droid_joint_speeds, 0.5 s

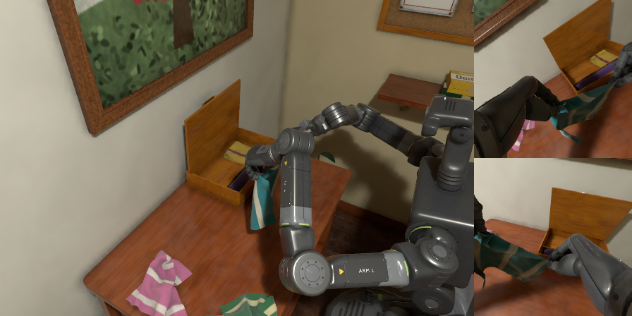R joints 99 32 -63 111 59 -83 89, 540 -18 239, 13 49 -86, 99 -11 9, 0, tips 15 43 125, 23 53 126, 3 49 127, -13 47 122, -27 49 110. L joints 107 40 -57 99 74 -94 52, 548 151 296, 5 -18 -98, -99 10 -7, 0, tips 15 -39 125, 22 -52 126, 4 -52 126, -13 -47 121, -28 -49 109. Torso joints 182. Camera 237 894 982, 37 -69 -62, -88 -47 0

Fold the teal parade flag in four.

[0.22, -0.05, 0.00, -0.28, 0.33, -0.14, -0.67, 1.00, 0.000, 0.000, 0.000, 0.000, 0.000, 0.000, 0.000, 0.000, 0.000, 0.000, 0.000, 0.000, 0.000, 0.000, 0.000, -0.09, 0.06, 0.01, 0.06, 0.07, 0.15, -0.04, 1.00, 0.000, 0.000, 0.000, 0.000, 0.000, 0.000, 0.000, 0.000, 0.000, 0.000, 0.000, 0.000, 0.000, 0.000, 0.000, 0.002]
